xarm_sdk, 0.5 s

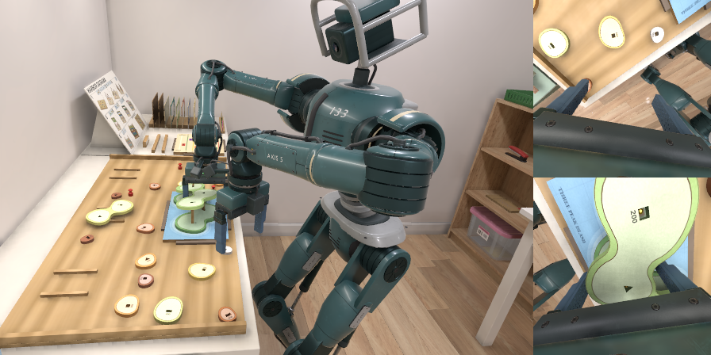R 381 -152 50, -1 3 -100, 95 -30 -2, 100. L 382 149 133, 0 1 -100, -90 -43 0, 104. Base. Camera 618 745 574, -39 -82 -42, -92 39 9
right.set_servo_cartesian([380.6, -151.9, 50.4, -178.8, -1.3, 72.2])
right.set_gripper_position(775)
left.set_servo_cartesian([382.4, 148.7, 132.8, -179.8, 0.3, -64.5])
left.set_gripper_position(802)
base.move(0.0, 0.0, 0.0)

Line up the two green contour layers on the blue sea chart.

right.set_servo_cartesian([381.1, -153.3, 84.9, -172.4, -8.0, 74.0])
left.set_servo_cartesian([382.4, 148.6, 133.1, -179.7, 0.2, -64.5])
